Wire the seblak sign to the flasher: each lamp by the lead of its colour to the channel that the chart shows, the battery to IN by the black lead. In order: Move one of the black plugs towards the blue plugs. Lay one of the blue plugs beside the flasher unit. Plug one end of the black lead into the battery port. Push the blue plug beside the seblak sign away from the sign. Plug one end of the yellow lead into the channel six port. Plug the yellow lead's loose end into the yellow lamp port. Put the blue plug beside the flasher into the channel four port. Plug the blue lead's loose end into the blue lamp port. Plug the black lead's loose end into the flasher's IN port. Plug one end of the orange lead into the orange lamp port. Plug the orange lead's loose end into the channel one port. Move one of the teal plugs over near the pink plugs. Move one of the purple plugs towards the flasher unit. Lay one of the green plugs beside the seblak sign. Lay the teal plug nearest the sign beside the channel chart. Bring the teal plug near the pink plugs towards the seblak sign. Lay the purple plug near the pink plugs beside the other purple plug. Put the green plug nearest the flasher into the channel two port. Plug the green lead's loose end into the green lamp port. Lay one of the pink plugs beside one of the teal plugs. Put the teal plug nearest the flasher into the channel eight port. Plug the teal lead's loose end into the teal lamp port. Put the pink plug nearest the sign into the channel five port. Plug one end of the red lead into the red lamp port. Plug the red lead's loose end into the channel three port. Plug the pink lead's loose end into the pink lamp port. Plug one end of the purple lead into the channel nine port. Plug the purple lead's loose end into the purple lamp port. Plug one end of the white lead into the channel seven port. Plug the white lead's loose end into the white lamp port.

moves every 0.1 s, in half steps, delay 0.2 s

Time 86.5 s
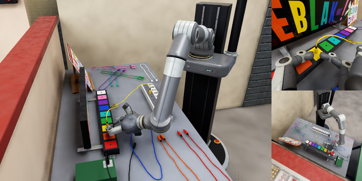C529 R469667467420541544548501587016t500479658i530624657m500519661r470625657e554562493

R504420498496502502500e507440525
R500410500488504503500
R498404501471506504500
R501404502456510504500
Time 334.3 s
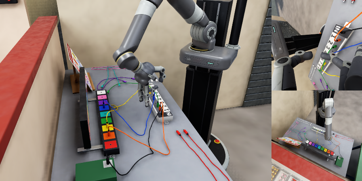C529 R528636515564568536441573466022t500476658i530625657m500522660r470625657e532515537

R500464500e499464498
R500470500e497466497
R500480500e494474496
hold
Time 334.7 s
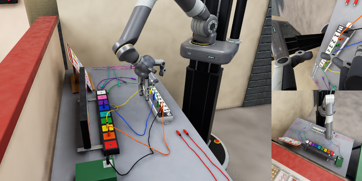C529 R528628515564568536441573466022t500476658i530625657m500522660r470625657e532507537

hold
hold
hold
hold
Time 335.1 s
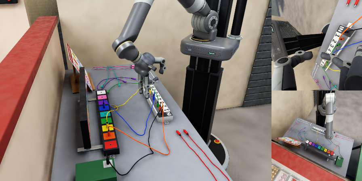C529 R528626515564568536441573466022t500476658i530625657m500522660r470625657e532506536

R495498504503506503500
R489498509506514508500t500505498i500498502m500492497r500497503
R479498521510524517500t500503500i500499500m500497500r500500501
R469498529515536524500t500506498i500498501m500490496r500497502
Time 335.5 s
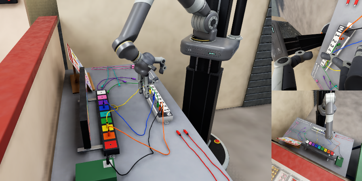C529 R527626515564569535438573470022t500476658i530625657m500522660r470625657e532505537

R460498538519546529500t500501501i500501499m500501502r500501499
R453498543522554530500t500503499i500502498m500493498r500499500
R453498543521556528500t500499501i500505496m500504502r500505496
R453498543519558529500i500505496
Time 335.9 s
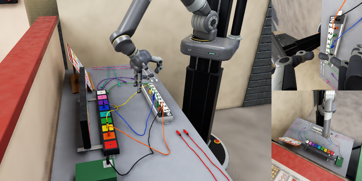C529 R519626522559576526421561500011t500480657i530620661m500515658r470620661e535500541

R452498544519562527500m500505502r500503497
R451496546520564524500i500503497r500504496
R451498546518564520500
R453500543514564518500
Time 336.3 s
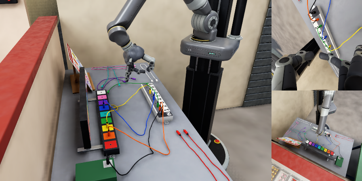C529 R509626532552585512422541547015t500480657i530624657m500518660r470621660e538496546

R453500543512564517500
R453498543511564515500
R453498543509566511500
R453498543509566509500
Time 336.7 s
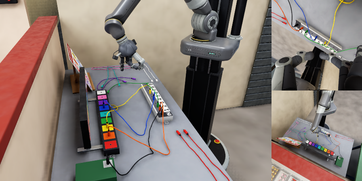C529 R498626541543590498451525584015t500480657i530625657m500518660r470621660e538494550

R453500543507566506500
R454500545503566503500
R454500545503566501500e484506527
R453500543502568499500
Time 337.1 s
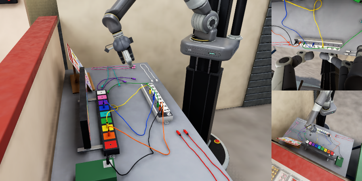C529 R487626550534593484499517598015t500480657i530625657m500518660r470621660e535495554

R453500543500568496500
R453502543498566495500
R453510543496566491500
R454520545495566489500
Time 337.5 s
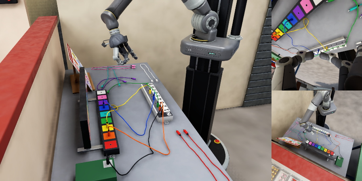C529 R476626560524592470550515585015t500480657i530625657m500518660r470621660e530498559

R452546545493566485500
R450570544490568483500
R452588544487568482500
R454596545487564482500
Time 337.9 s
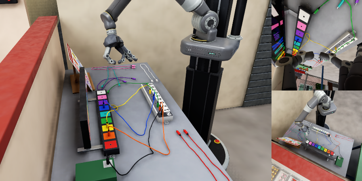C529 R465633569514589456587510549015t500480657i530625657m500518660r470621660e518510564

R458602543488558479500
R462600537487552480500
R470592526489540485500
R481578517493526490500
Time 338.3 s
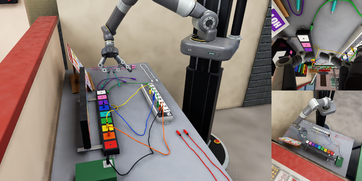C529 R455654579505582443600496503015t500480657i530625657m500518660r470621660e505532574

R493552508496514495500
R498532501
R500516500
hold
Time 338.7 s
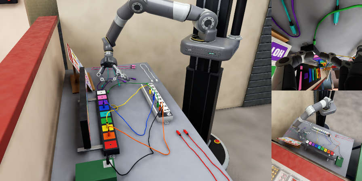C529 R451669582501579438598488486015t500480657i530625657m500518660r470621660e501544578

hold
hold
R498516486
R496534476
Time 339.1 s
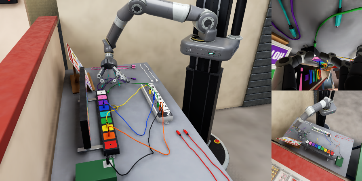C529 R451670582501579438598488486015t500480657i530625657m500518660r470621660e501545578

R495542474
R495538480501500502500
R500532489
R500522496
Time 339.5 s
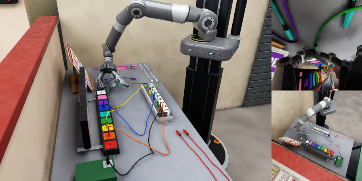C529 R450679577501579438598488486015t500480657i530625657m500518660r470621660e499551576

R500514500
R500510500
hold
hold
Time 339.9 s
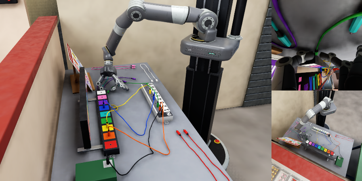C529 R450682577500579439598489486015t500480657i530625657m500518660r470621660e499554577

hold
Rt500505500m500495500r500504497
hold
Rm500495500
Rt500504500m500495500
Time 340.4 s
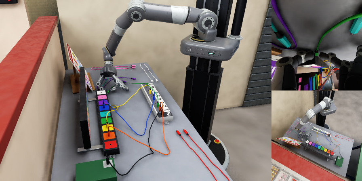C529 R450683577500579439598489486010t500482657i530625657m500515660r470623658e499554576

Rm500495500
Rt500500501m500498500
Rt500505496i500497503m500489493r500497502
Rt500512492i500493506m500479485r500493506
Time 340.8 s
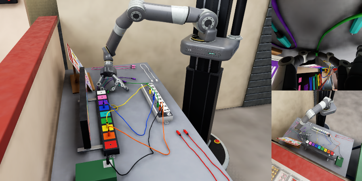C529 R450682577500579439598489486005t500485658i530625657m500513661r470625657e499554576

Rt500518487m500471477r500493506
Ri500492506m500471478r500492506
Rt500520487i500492506m500470478r500492506
Ri500492506r500492506
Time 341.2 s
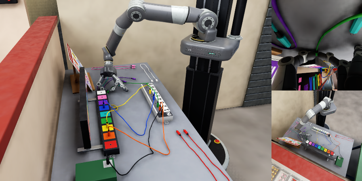C529 R450682577500579439598489486004t500484658i530618662m500512660r470617663e499554576

Rt500520486i500492506r500492505
Ri500492505r500492505
Rt500520485i500492505r500492505
Ri500492505r500492505
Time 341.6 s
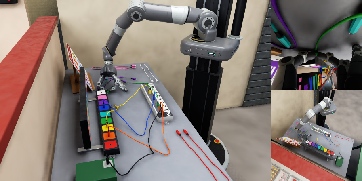C529 R450682577501579439598488486004t500484659i530615665m500512660r470607670e499554576

Ri500492505r500492504
hold
hold
R499494498i500492505m500471479r500497501
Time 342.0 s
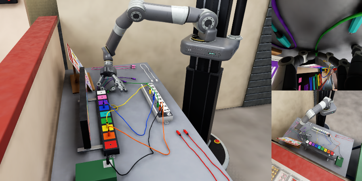C529 R450682577501579439598488486004t500484659i530613666m500512660r470598675e499554576

R499480498
R500456500i500492505
R500434500i500492505
R500416500i500492504
